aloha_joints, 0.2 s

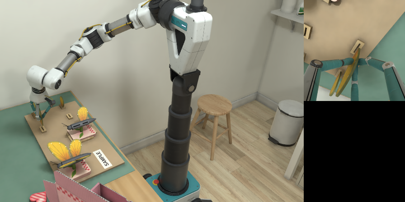R joints 57 37 -76 80 51 -88 39, 641 -327 98, 6 -28 -96, 100 9 4, 0, tips 0 -8 199, 3 4 199, -5 4 198. Torso joints 529. Base. Camera 762 997 1027, -42 -72 -55, -87 49 4
[0.997, 0.641, -1.333, 1.394, 0.883, -1.528, 0.684, 0.00, 0.000, -0.008, 0.199, 0.003, 0.004, 0.199, -0.005, 0.004, 0.198, 0.529, 0.000, 0.000, 0.000]

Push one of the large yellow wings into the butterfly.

[1.018, 0.646, -1.343, 1.443, 0.886, -1.585, 0.660, 0.12, 0.000, 0.010, 0.192, -0.018, -0.010, 0.188, 0.016, -0.010, 0.188, 0.529, 0.000, 0.000, 0.000]
